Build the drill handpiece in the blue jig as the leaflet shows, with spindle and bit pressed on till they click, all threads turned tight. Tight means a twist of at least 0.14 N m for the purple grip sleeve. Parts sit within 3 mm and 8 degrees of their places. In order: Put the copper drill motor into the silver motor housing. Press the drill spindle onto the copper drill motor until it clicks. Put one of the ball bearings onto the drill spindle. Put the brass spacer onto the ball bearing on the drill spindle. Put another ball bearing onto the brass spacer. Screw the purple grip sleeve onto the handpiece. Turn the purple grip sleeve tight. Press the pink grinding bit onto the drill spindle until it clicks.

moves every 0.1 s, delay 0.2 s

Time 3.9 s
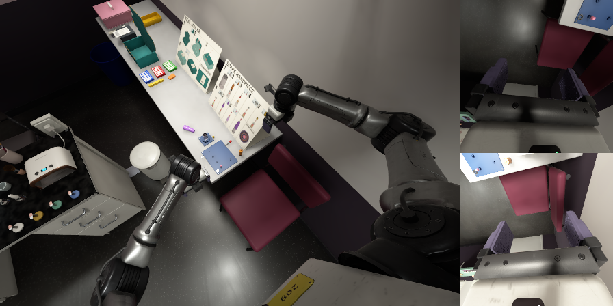C565 R547659356500600500580500560094e617609312 L467682298500600500580500559094e434640223 E464565

hold
B500502496
B500506487
B500512474
B500518460
B499523448
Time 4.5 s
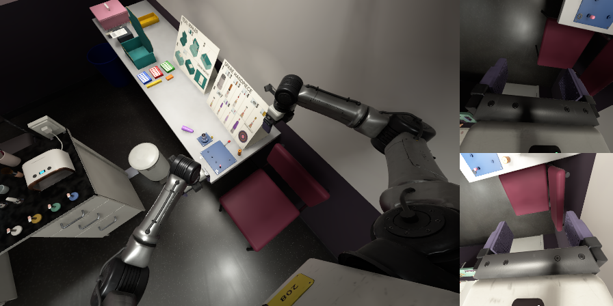C565 R550658355500600500582500558094e618610310 L468682298500600500582500558094e433640224 E464565

B498528438
B497532430
B495536424
B492537420
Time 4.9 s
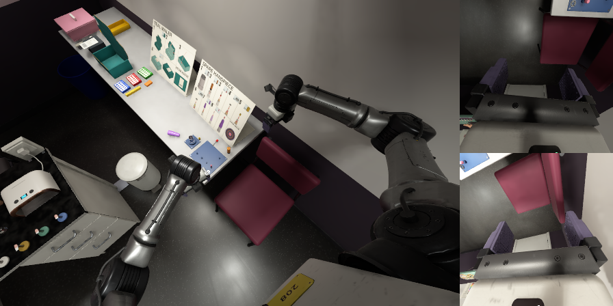C565 R550657352500600500585500553094e615607303 L465680300500600500585500553094e426638228 E464565

B490537419
B488535421
B487532425
B487529431
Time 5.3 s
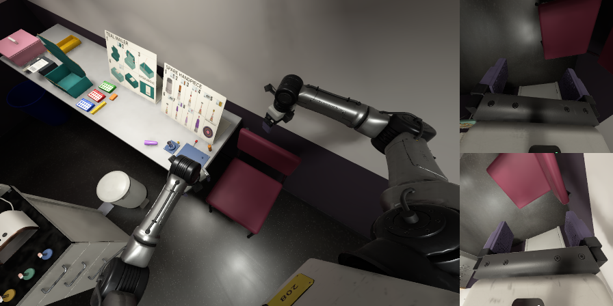C565 R555655350500600500584500554094e621606302 L470678298500600500584500554094e432636225 E464565

B487525439
B488519450
B491514462
B494509475
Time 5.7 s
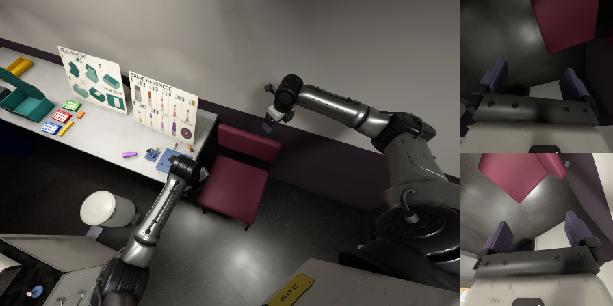C565 R549659355500600500581500558094e616610314 L467682298500600500581500558094e433640224 E464565

B497504488
B501499492
B504495484
B507491470
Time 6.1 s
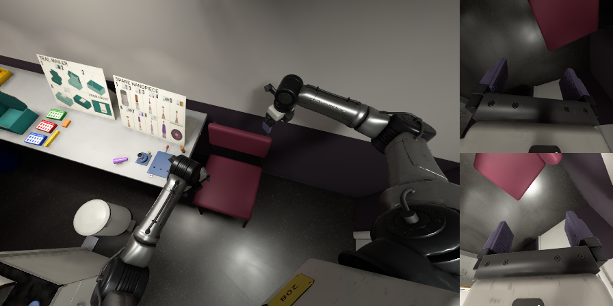C565 R547655357500600500581500559094e616606313 L466678299500600500581500559094e433636225 E464565

B510487456
B513484444
B516482435
B519481428
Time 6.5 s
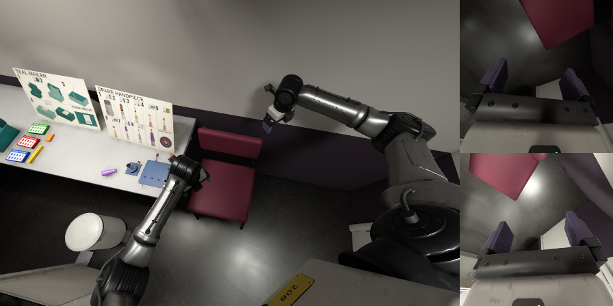C565 R553658361500600500583500556094e620609314 L469681306500600500583500556094e433639233 E464565

B522480423
B524480419
B525481419
B525484422
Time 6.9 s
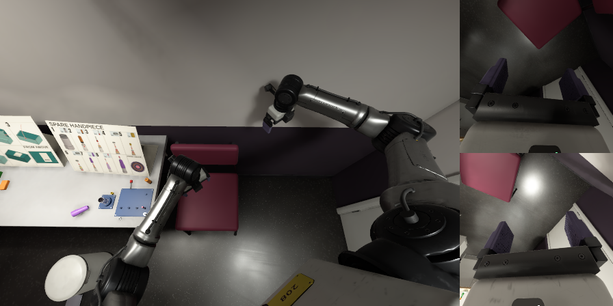C565 R558657358500600500583500556094e625608312 L474681304500600500583500556094e438639230 E464565

B524486427
B522489434
B519491443
B515494454
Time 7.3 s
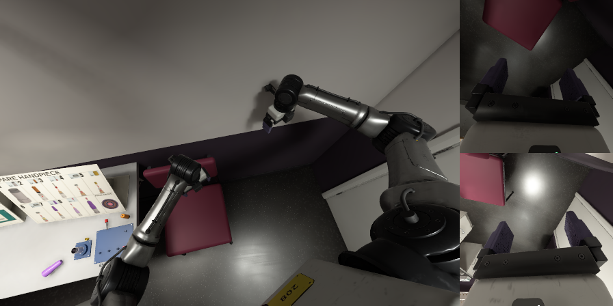C565 R555656356500600500583500556094e622607309 L472680302500600500583500555094e435638228 E464565

B511496467
B507498480
hold
hold
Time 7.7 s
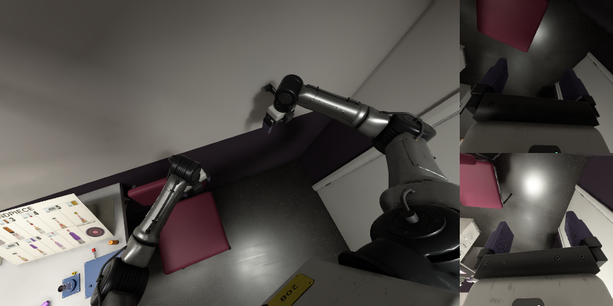C565 R547657361500600500582500558094e615608316 L465681304500600500582500558094e431639230 E464565

hold
hold
hold
E504499
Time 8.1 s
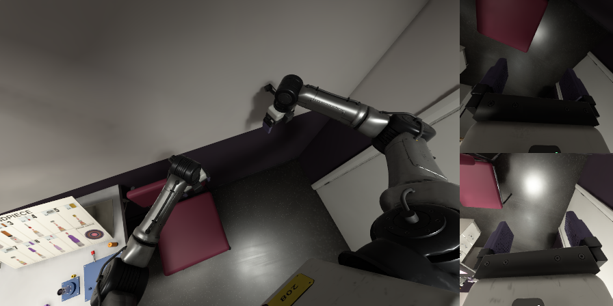C565 R545658361500600500581500559094e614608316 L464681303500600500581500559094e431639229 E464565

E518497
E543492
E574486
E605480
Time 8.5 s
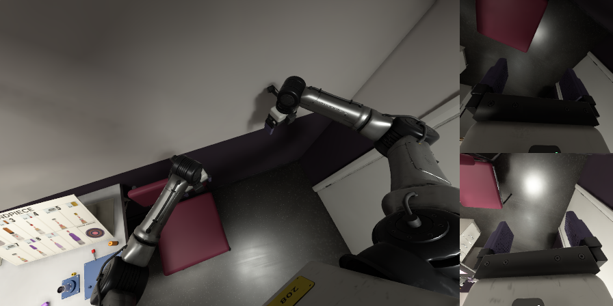C565 R547658360500600500582500558094e615608314 L465681304500600500582500557094e430639230 E467564

E632475
E653471
E667468
E673467
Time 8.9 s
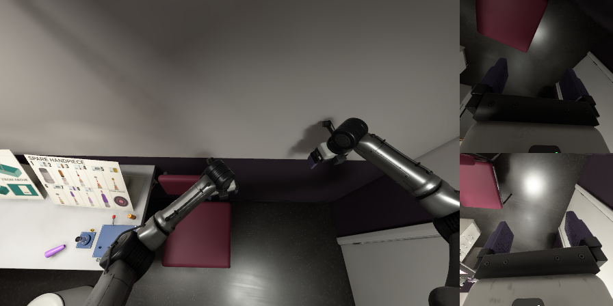C562 R587658326500600500597500525094e635609260 L491681302500600500597500525094e432639245 E490560

E672467
E664469
E648472
E624477
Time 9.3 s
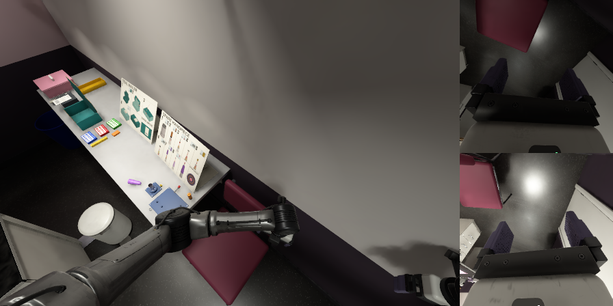C554 R631661243500600500590500455094e623612161 L542684288500600500589500455094e460642284 E536551

E595482
E562489
hold
hold
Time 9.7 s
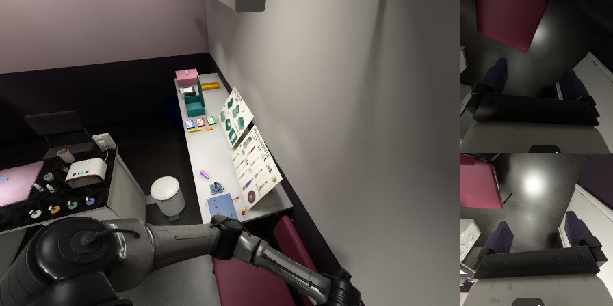C547 R622662176500600500554500416094e574613109 L569685260500600500554500416094e497643298 E562546

hold
hold
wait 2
L499500501500500500460
L495498508500500500460
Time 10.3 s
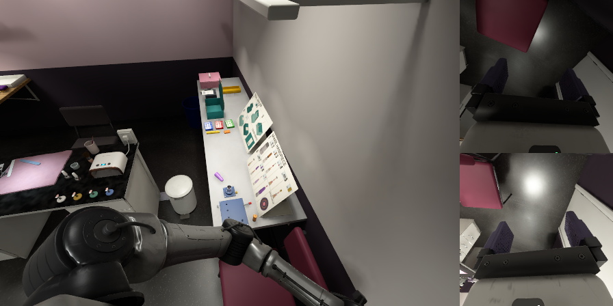C546 R611664160500600500542500409094e555615101 L570687251500600500542500409094e504645298 E565546

L490495517500500500460
L484490528500499500500
L479485536500498500460
L474480544500496500463
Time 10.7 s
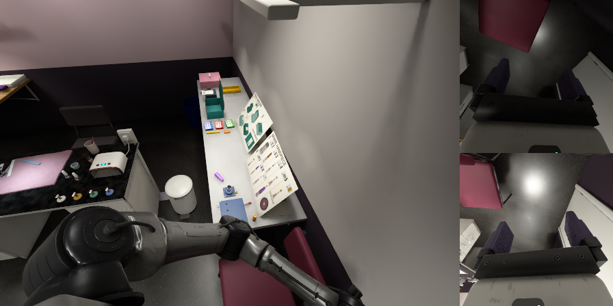C546 R611664160500600500542500409094e555615101 L567685257500600500542500409079e500646303 E565546

L471477549500495501500
L470476550500494501500e469491542
L470476550500494500500e471480548
L470475550500494500500e470475549
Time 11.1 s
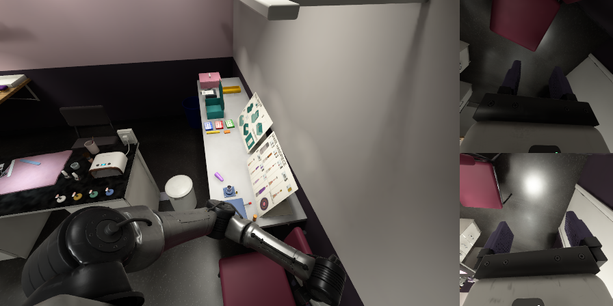C546 R611664160500600500542500409094e555615101 L556676276500600500548500412043e488644319 E565546

L471474551500494501500e470467549
L471474549500494501500e468468544
L471473550500494501500e464470538
L470474549500494501500e461473532
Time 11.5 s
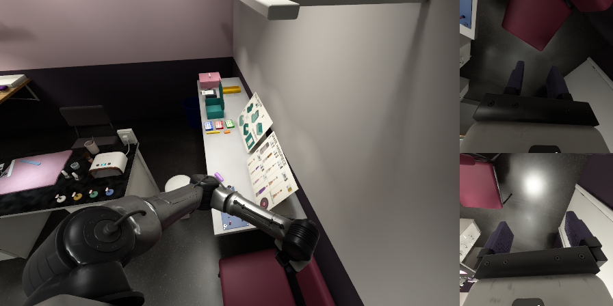C546 R611664160500600500542500409094e555615101 L544666296500600500555500417042e475632339 E565546

L471474549500494500500
L471474549500494500500
L470473550500494500500
L470473550500494501500
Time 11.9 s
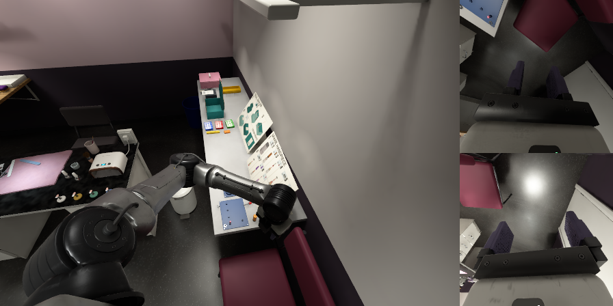C546 R611664160500600500542500409094e555615101 L532655316501600500562500422042e458621351 E565546

L471474549500494501500
L471474549500494500500
L471474549500494500500
L471474550500494500500
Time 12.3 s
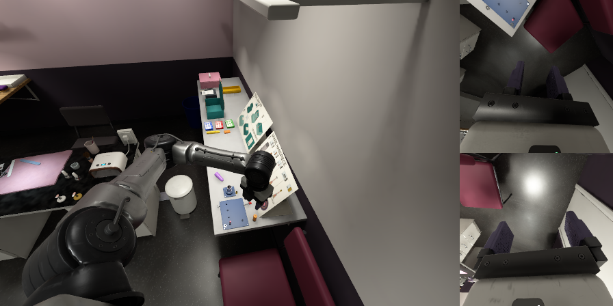C546 R611664160500600500542500409094e555615101 L520644336500600500568500427042e441606358 E565546

L471475549500494500500
L470475549500495500500
L472476547500496500500
L475480543500497501500
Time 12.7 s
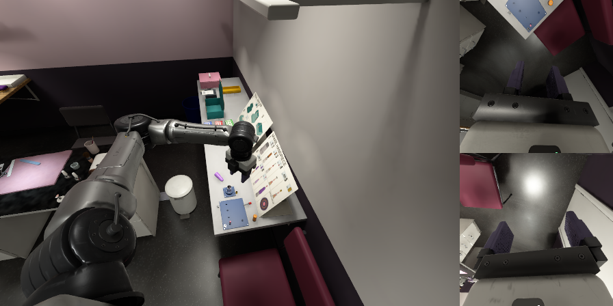C546 R611664160500600500542500409094e555615101 L508633356500600500574499433042e426588360 E565546

L478485537
L482490529501499500500
L486495523
L491501515
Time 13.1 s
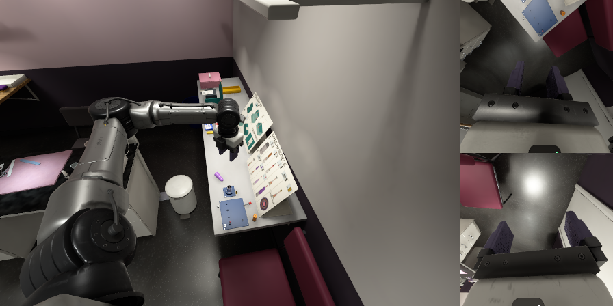C546 R611664160500600500542500409094e555615101 L499627372500600500576500435042e418577359 E565546

L495504509
L498504504
hold
L500500500
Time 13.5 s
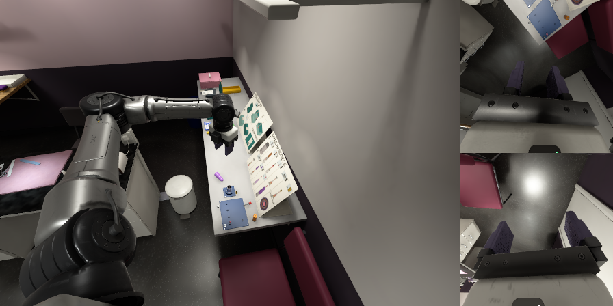C546 R611664160500600500542500409094e555615101 L496627377500600500576500435042e416574358 E565546

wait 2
R500502500 L500502500
R500506500e500505500 L500505500e500506500
R500510500e500510500 L500510500e500511500
R500514500e500515500 L500514500e500516500
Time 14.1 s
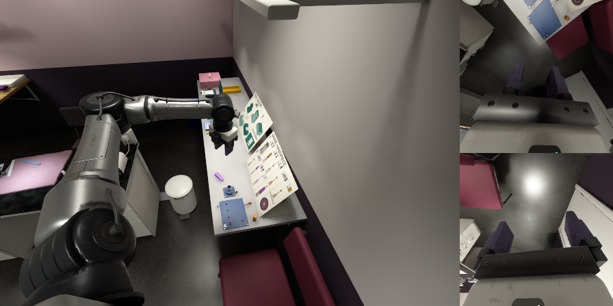C546 R611665160500600500542500409094e555616101 L496628377500600500576500435042e416575358 E565546

R500517500e500518500 L500517500e500518500
R500522500e500522500 L500522500e500521500
R500525500e499523500 L500525500e500523500
R500528500e499524501 L500528500e501524500
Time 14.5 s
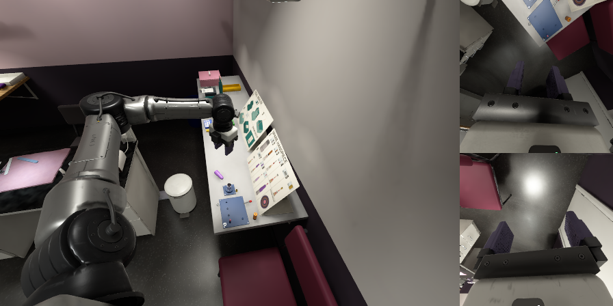C546 R608663163500600500543500410094e552613104 L491626379500600500577500436042e411573360 E565546

R500526500e499524501 L500526500e500523500
R499523500e500523500 L500523500e500522500
R500521500e500522500 L500521500e500522500
R500521500e500522500 L500522499e500522500
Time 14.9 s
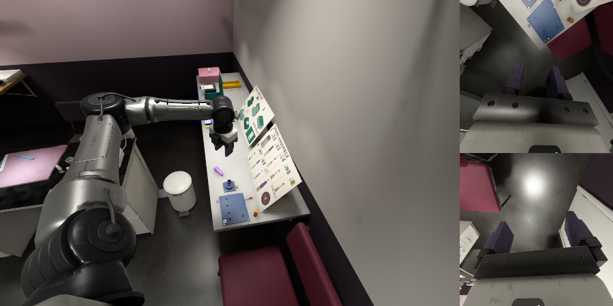C546 R610668160500600500542500409094e553618101 L494632377500600500576500435042e415577358 E565546

R500522500e500522500 L500522500e500522500
R500521500e500521500 L500521500e500522500
R500522500e500522500 L500522500e500522500
R500521500e500521500 L500522500e500522500
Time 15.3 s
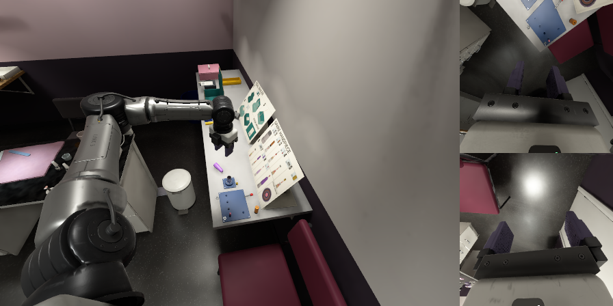C546 R610666161500600500543500410094e553616102 L494629378500600500576500436042e415575359 E565546

R500523500e500522500 L500523500e500522500
R500522500e500522500 L500521500e500522500
R500521500e500522500 L500521500e500522500
R500522500e500522500 L500522500e500522500
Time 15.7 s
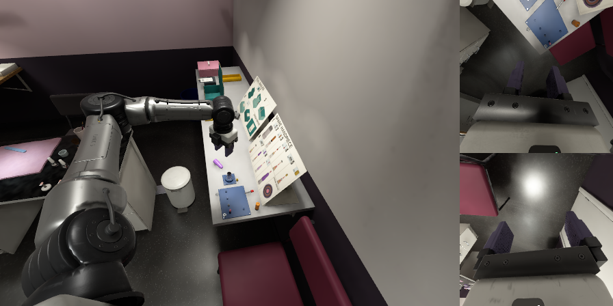C546 R607665162500600500543500410094e551615103 L491629378500600500577500436042e411574360 E565546

R500522500e500522500 L500522500e500522500
R500521500e500522500 L500521500e500522500
R500521500e500522500 L500522500e500522500
R500521500e500521500 L500522500e500522500
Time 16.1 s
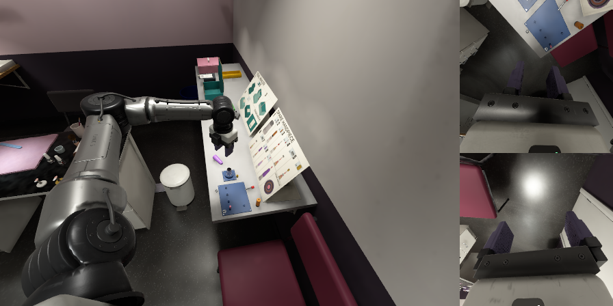C546 R612666163500600500543500410094e556616104 L496630379500600500577500436042e416575361 E565546

R500523500e500522500 L500523500e500522500
R500521500e500521500 L500520500e500521500
R500522500e500521500 L500521500e500521500
R500521500e500521500 L500521500e500521500
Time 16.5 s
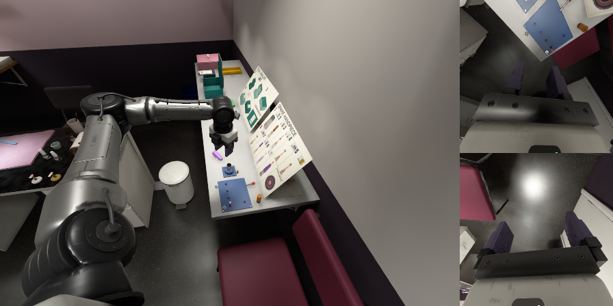C546 R608670161500600500543500410094e551620102 L491634377500600500577500436042e412579358 E565546

R500521500e500522500 L500522500e500521500
R500521500e500521500 L500521500e500521500
R500520500e500521500 L500520500e500521500
R500520500e500521500 L500520500e500521500
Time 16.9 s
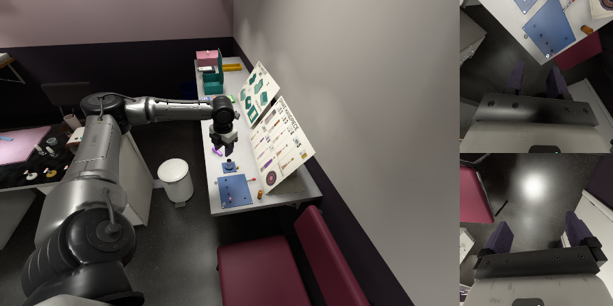C546 R607665164500600500542500409094e550613105 L492628381500600500576500435042e413572363 E565546

R500521500e500521500 L500521500e500521500
R500521500e500521500 L500521500e500521500
R500521500e500521500 L500521500e500521500
R500520500e500520500 L500520500e500521500
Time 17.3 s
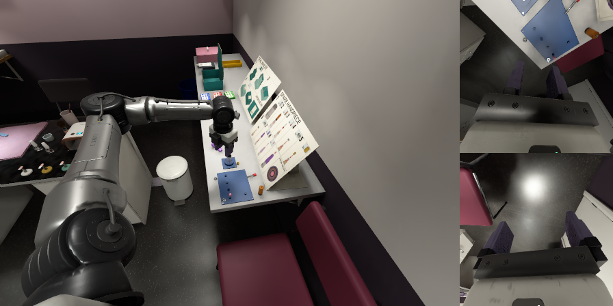C545 R611665163500600500542500409094e554614104 L496628380500600500576500435042e417572361 E565546

R500518500e501519499 L500517500e500520500
R500513500e501517499 L500513500e500518500
R500508500e501511499 L500509500e500512500
R500504500e500505500
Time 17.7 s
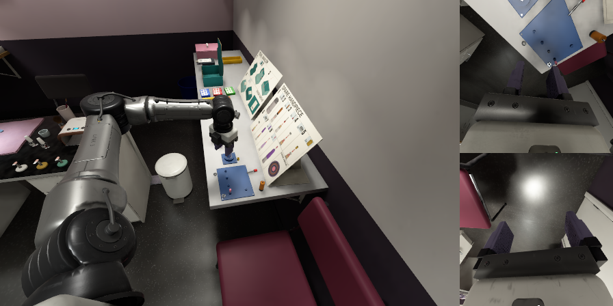C546 R616665164500600500545500411094e561616104 L495629378500600500578500437042e416575358 E565546

hold
hold
hold
hold
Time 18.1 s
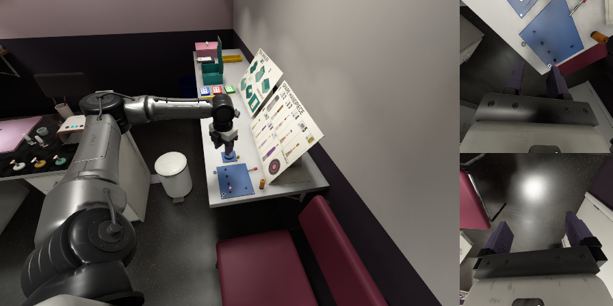C546 R614666165500600500543500410094e558616105 L496629380500600500577500436042e416576361 E565546

L507502496500502500500
L516505492500504500500
L528508487500511500500e522537505
L536511484500518500500e532546505
L543516480499524500500e540550503
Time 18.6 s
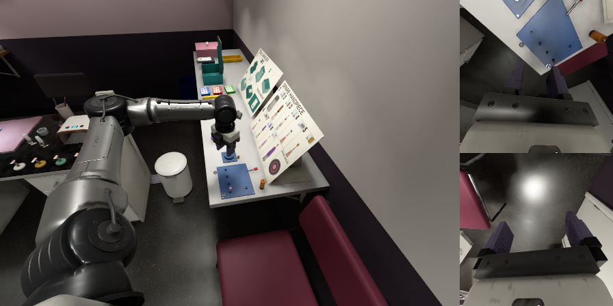C546 R613666165500600500543500410094e558617105 L500630378500600500574500433042e421583362 E565546

L548517478500528500500e547544501
L549519478500528500500
L546519479500527500500
L539518481500522500500
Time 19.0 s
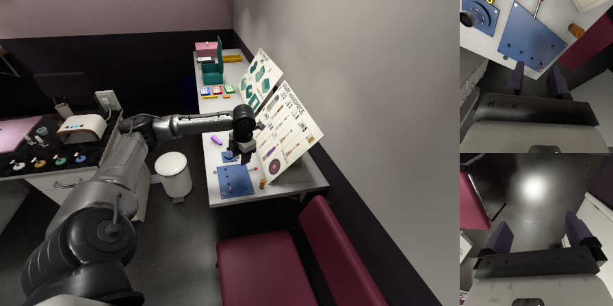C546 R614665165500600500543500410094e558616105 L518636370500600500547500412042e439601363 E565546

L532516484500517500500
L524515489500509500500
L517515493500504500500
L508513497
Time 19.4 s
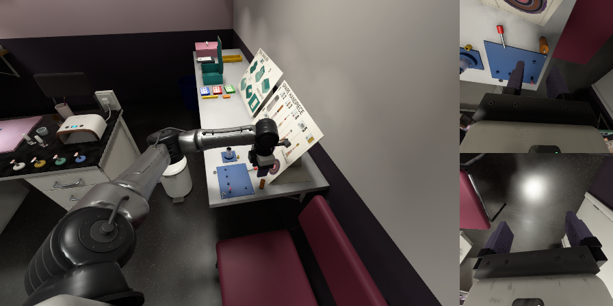C546 R614665165500600500543500410094e558616105 L533643363500600499519499402042e453610361 E565546

L502511499
hold
hold
L500500500
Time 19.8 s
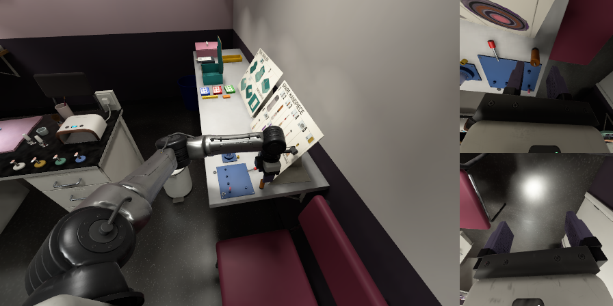C546 R613666165500600500543500410094e558616105 L536648362499600499518499402042e455612360 E565546

hold
L500502500
L501508501501500499500
L502515502
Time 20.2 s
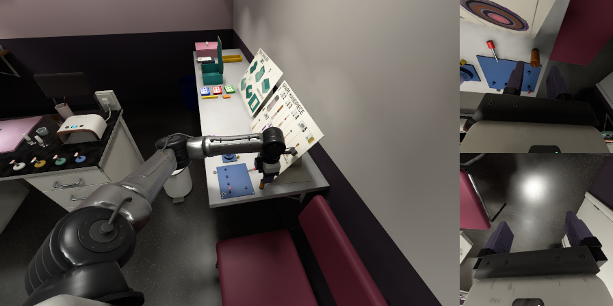C546 R614666165500600500543500410094e558616105 L536648362500600499518499402042e455612360 E565546

L502519501
L501520500
L500516500
L500510500
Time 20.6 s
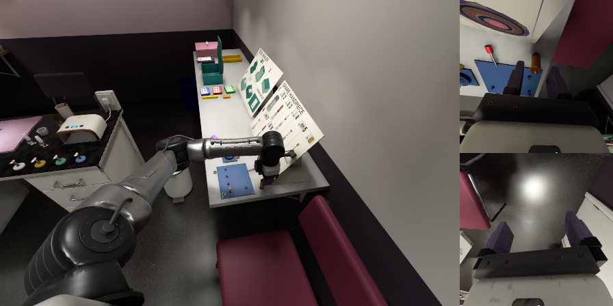C546 R614666165500600500543500410094e558616105 L537654362500600500518500402042e455614358 E565546

L500505500
L500502500
hold
hold
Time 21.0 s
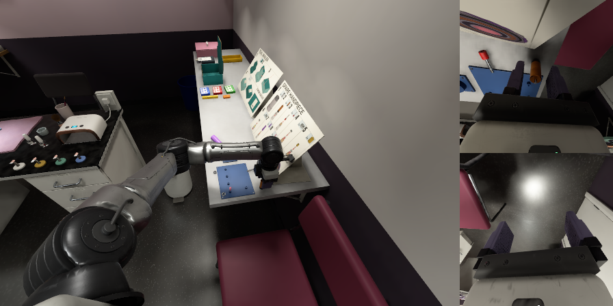C546 R614666165500600500543500410094e558616105 L537658362500600500518500402042e455615358 E565546

L500500500500499500460
L500500500500499500460
L500500500500500500460
hold
L500500500500500500461
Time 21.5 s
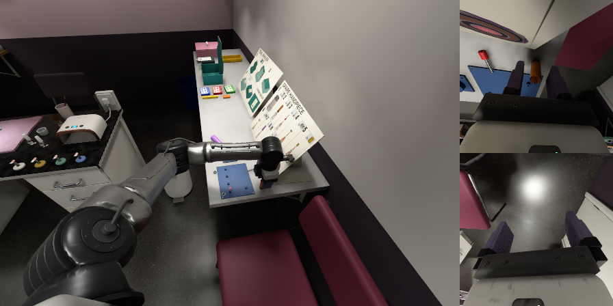C546 R614666165500600500543500410094e558616105 L537658362500600500519500402039e455615358 E565546

hold
hold
hold
L499495501
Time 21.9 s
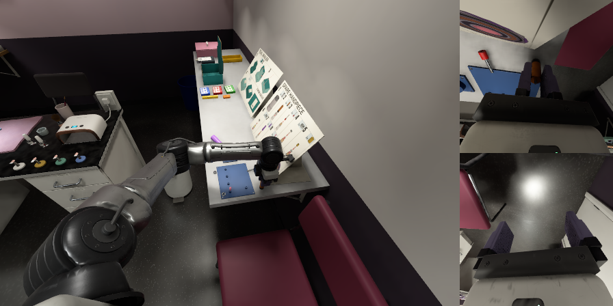C546 R614666165500600500543500410094e558616105 L537658362500600500519500402019e455615358 E565546

L498487502
L492479510
L483476523
L473477536
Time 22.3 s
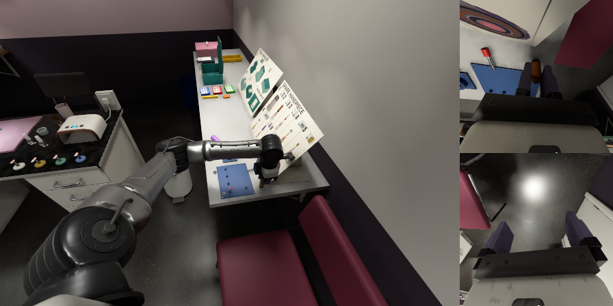C546 R614665164500600500543500410094e558616105 L536654364500600500518500402019e454613359 E565546

L466479544
L463480547
L463481548
L464483546
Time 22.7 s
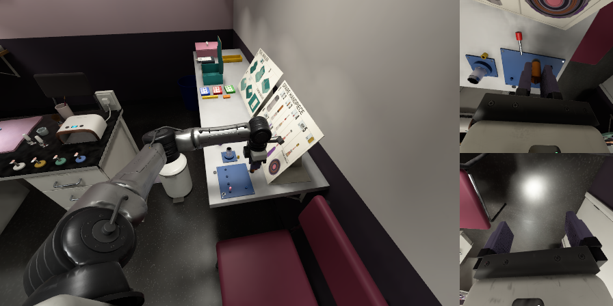C546 R613666165500600500543500410094e558616105 L523645380501600500519500402019e443604362 E565546

L465486544
L469489539
L474491533
L480495526
